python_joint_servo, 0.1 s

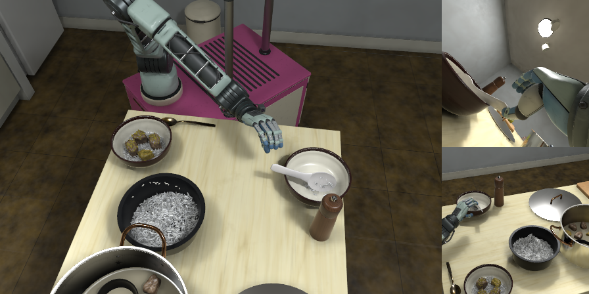R joints -47 27 53 109 16 -50 -47, 309 687 118, 27 83 -49, -10 53 84, 44, tips 13 11 104, 18 68 105, 3 67 106, -10 68 102, -23 69 92. Camera 777 1105 913, -36 -50 -79, -80 60 -2
arm.servo_j([-0.822, 0.476, 0.918, 1.905, 0.272, -0.869, -0.816])
arm.gripper.move(0.044)
arm.move_thumb(0.013, 0.011, 0.104)
arm.move_index(0.018, 0.068, 0.105)
arm.move_middle(0.003, 0.067, 0.106)
arm.move_ring(-0.010, 0.068, 0.102)
arm.move_little(-0.023, 0.069, 0.092)

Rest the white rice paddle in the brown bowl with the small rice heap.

arm.servo_j([-0.785, 0.387, 0.938, 1.920, 0.311, -0.811, -0.793])
arm.move_thumb(0.013, 0.011, 0.105)
arm.move_middle(0.003, 0.067, 0.105)
arm.move_little(-0.023, 0.070, 0.092)
